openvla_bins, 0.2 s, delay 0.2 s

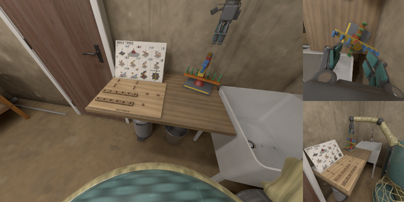R 384 -356 587, 0 72 69, 41 -63 66, 70. Base. Camera 477, 0 -72 -69

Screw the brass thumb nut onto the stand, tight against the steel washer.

128 128 126 128 128 128 160 128 128 128
